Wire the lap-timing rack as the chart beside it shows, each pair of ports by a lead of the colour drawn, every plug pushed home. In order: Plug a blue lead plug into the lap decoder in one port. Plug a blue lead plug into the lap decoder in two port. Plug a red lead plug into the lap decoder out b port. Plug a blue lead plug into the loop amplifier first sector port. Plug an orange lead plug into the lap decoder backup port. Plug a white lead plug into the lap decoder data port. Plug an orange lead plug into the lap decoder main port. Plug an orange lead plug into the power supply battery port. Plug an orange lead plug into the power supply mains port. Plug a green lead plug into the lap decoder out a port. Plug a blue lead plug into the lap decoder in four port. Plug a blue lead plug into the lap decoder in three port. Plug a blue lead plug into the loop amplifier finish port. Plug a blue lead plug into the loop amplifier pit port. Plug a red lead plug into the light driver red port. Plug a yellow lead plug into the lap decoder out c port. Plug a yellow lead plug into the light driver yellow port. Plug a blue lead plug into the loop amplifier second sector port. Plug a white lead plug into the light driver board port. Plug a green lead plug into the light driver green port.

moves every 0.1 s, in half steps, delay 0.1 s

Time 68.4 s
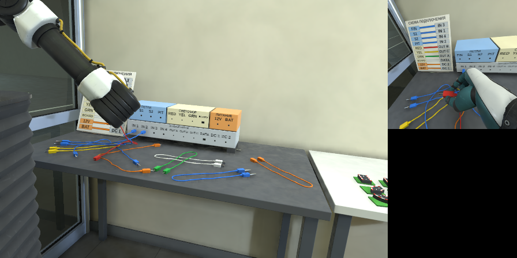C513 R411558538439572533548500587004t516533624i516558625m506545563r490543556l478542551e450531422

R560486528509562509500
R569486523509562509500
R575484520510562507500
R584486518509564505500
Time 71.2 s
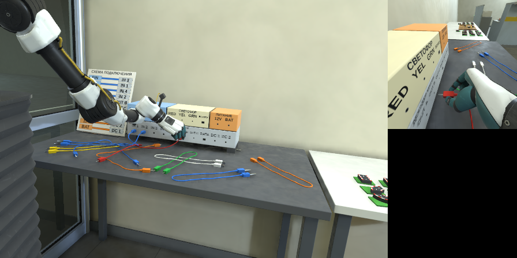C513 R491587557527581552589500455005t515532624i516558625m506545563r490543556l478542551e423540470

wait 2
R498496499
hold
R498496499
R503498504
R510502512500502500500
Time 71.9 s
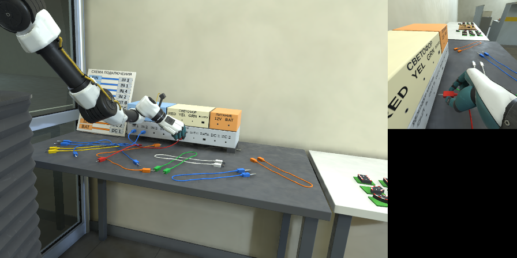C513 R491587557527581552589499455005t515532624i516559625m506545563r490543556l478542551e423540470

R509502514
R503498511
R501496507
R502494505
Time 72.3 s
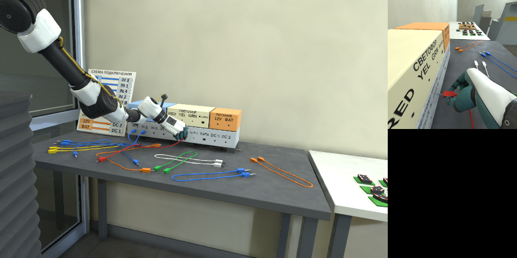C513 R493588560527581552589500454005t515532624i516559625m506545563r490543556l478542551e422538475

R500496504500506500500
R498494508500512500500
R495494509500510500500t502513496i502488496
R495496504t503516495i502485495
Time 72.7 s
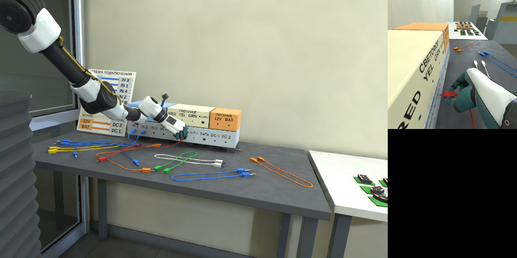C513 R494587562530581550586500449004t513532624i516559625m506545563r490543556l478542551e421535479

Rt505519494i503482493
R498496499t505521492i504479491
Rt505524491i504476490
Rt506526489i504474487
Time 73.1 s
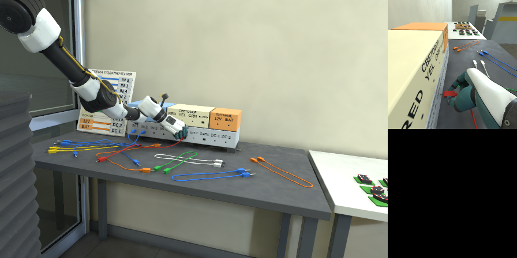C513 R493588562530581550586500448003t514534624i518559626m506545563r490543556l478542551e420534481

Rt505526489i502473487
R495494502t506529487i503471485
R495496502
R495496504t507530486
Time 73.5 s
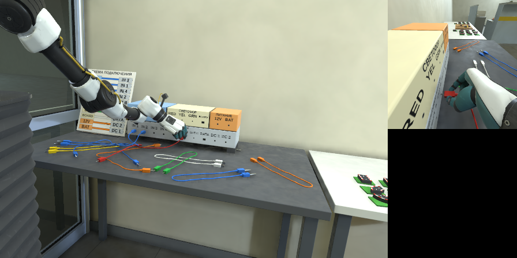C513 R493587562530581550586500448003t513534624i516558625m506545563r490543556l478542551e420534481

R496494507t507529487
R498494512
R499494515
R500494513
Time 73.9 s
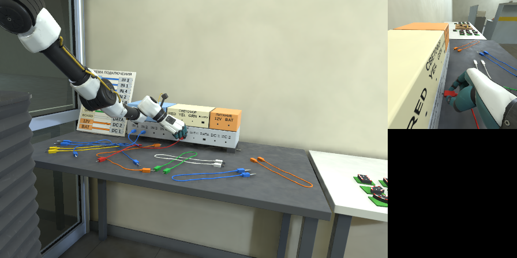C513 R493588563531581550586499448003t515534624i517559625m506545563r490543556l478542551e419533483

R499494515
R499494518
R499494520
R499494520
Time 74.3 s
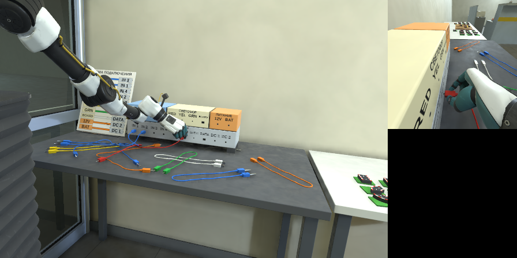C513 R493587564531581550585499448002t513535623i516559625m506545563r490543556l478542551e419530486

R499494518t509528488i505470485
R499494515
Rt506527488i506469484
hold
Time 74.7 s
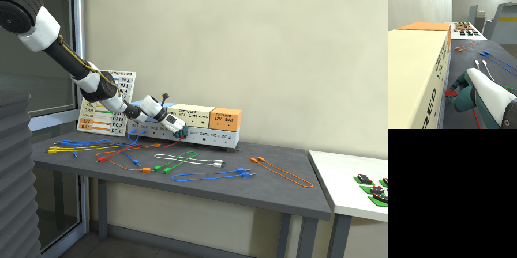C513 R494587565531582549585499448002t512535623i516559625m506545563r490543556l478542551e418527489

hold
R498496504t507524490i506472486
R499496497t503511496i502486495
Rt500499500i500501500
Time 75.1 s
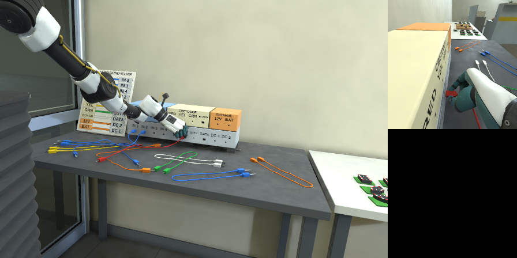C513 R494587565531581549585499448001t510536623i516559625m506545563r490543556l478542551e418528488

Rt500498500i500503500
Rt500496500i499504500
R497496496t502492501i499508500m500500502r500498502l500499501
Rt504492501m500500504r500498506l501498505
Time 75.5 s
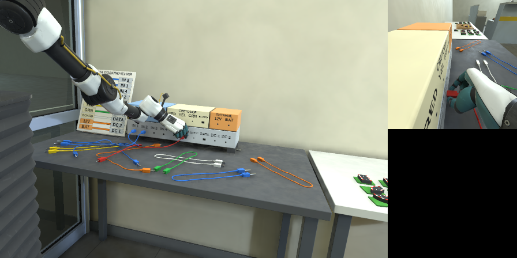C513 R494587566530581550586500449006t510533623i515563626m506545563r490543556l478542551e419529487

Ri500504500m500499504r500500505l500499503
Rm500499507r500500503l501499505
Rt502499501i500499500m500500505r500500502
Rm500501504r500500502l501499503
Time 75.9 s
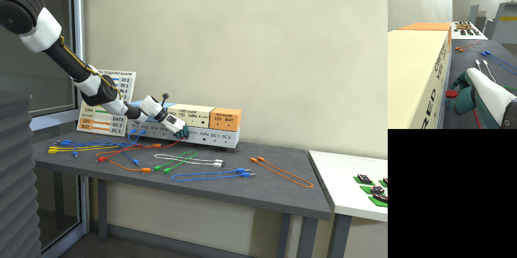C513 R494587566530581550586500449016t514525624i515569626m506544570r490541562l478540556e419530486

R497494496t502500501m500500502r500500502l500499502
Rm500500502r500500502
Rm500500502r500500502l500500501
Rt502499500m500500502
Rr500499501
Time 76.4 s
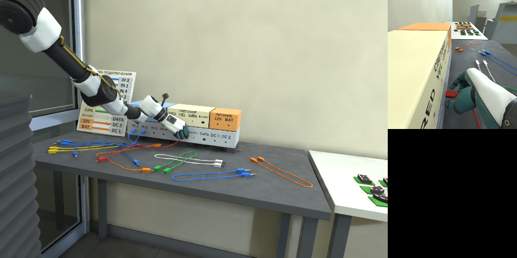C513 R494587565530581550586500449016t514525625i515569626m506544573r490541565l478539559e419530486

R498488490t503499500
R494474481500494500500
R493464471500490500500t501500500
R492462468500488500500t499500500
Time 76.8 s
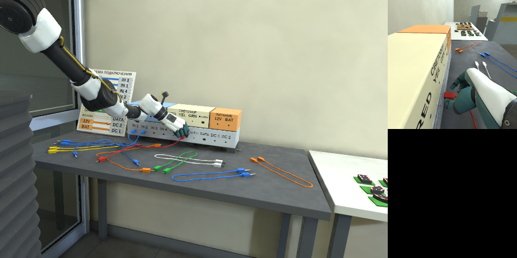C513 R493585563529581551587500451017t517524625i515569626m506544574r490540566l478539559e420533482

R495458472500476500500
R498454478500458500500
R500456484500444500500t499501500
R496462486500440500500
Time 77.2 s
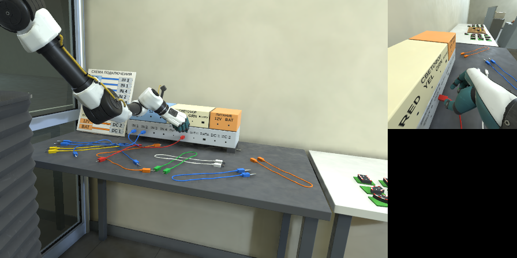C513 R492576558517581556596499471017t516524625i515569626m506544574r490540566l478539559e428540466

R488476489500440500500
R480492494500442500500
R474504497499442502500
R471510498499440502500
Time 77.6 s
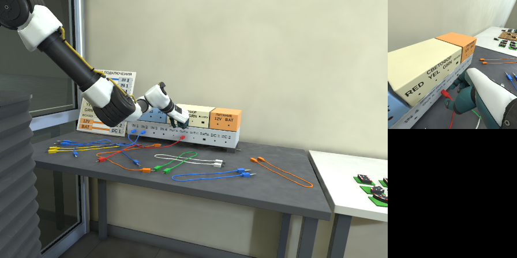C513 R489573557496581558600499508016t515525625i515569626m506544574r490540566l478539559e441537449

R470508493500440500500
R470506488500442500500
R467502485500442500500
R465498481502442501500
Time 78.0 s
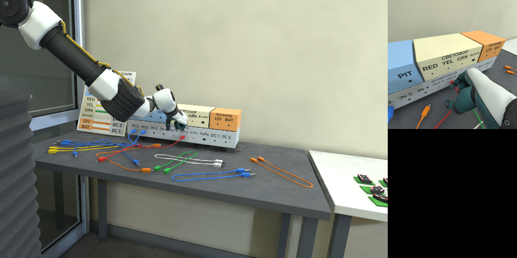C513 R482576556472582550587500549016t515525625i515569626m506544574r490540566l478539559e449531442

R464496478502444501500
R464496474499444502500
R462494473499444502500
R460494469500444500500
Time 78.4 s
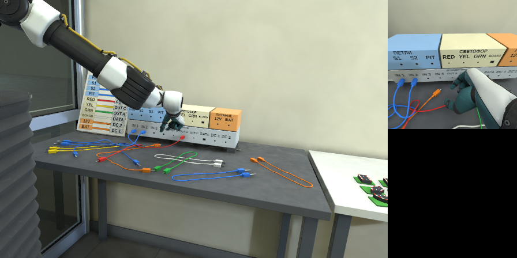C513 R474576551454582535560500580016t515525625i515569626m506544574r490540566l478539559e457521438

R455494469500442500500
R453494468501440503500
R452494467501440503500
R450500466501440503500
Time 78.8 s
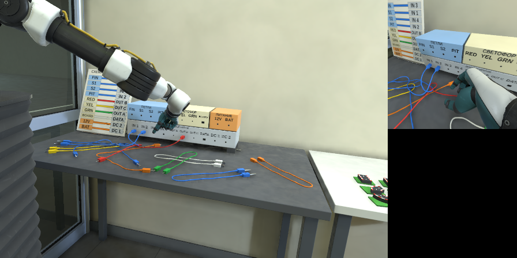C513 R463576543442581511518500598016t515525625i515569626m506544574r490540566l478539559e460515441

R449506468499442502500
R445510471498440504500
R445514471498440504500
R443518474498440504500
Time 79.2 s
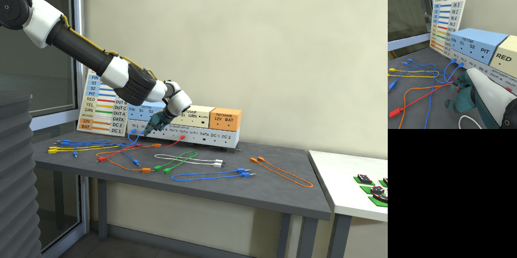C513 R453578536442580486475499597016t515525625i515569626m506544574r490540566l478539559e456520448

R443522474497442501500
R443524476497442501500
R443528476497440501500
R439530479497440501500
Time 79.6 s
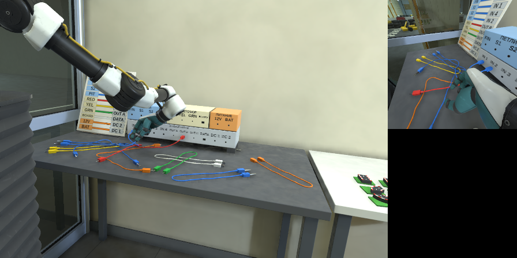C513 R443583531451580465442500582016t515525625i515569626m506544574r490540566l478539559e447527460

R449524482497452501500
R470512488497474501500
hold
hold
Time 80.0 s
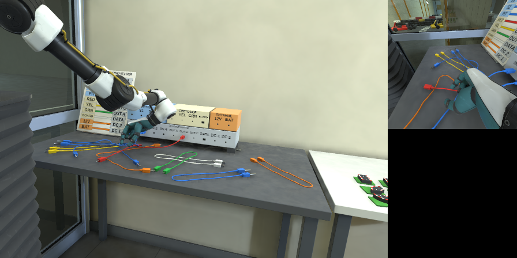C513 R434588527464578450419500558016t515525625i515569626m506544574r490540566l478539559e436530472

hold
hold
hold
R496496500
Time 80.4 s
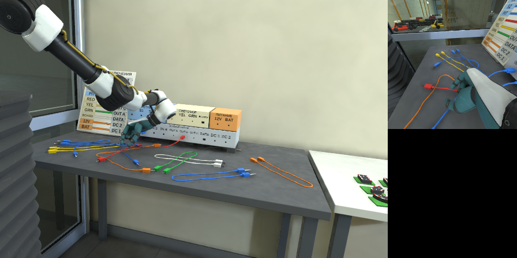C513 R435588527464578450419500558016t515525625i515569626m506544574r490540566l478539559e436530473

R496498500
hold
hold
hold
B499499501
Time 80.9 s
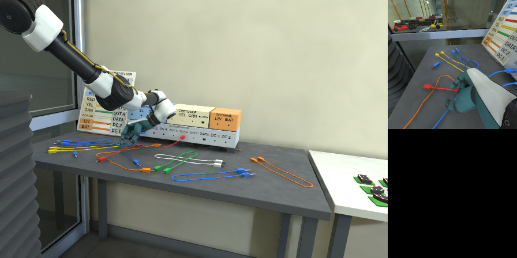C513 R434588527464578450419500558016t515525625i515569626m506544574r490540566l478539559e435529473

B497496504
B493491510
B489485516
B486479522
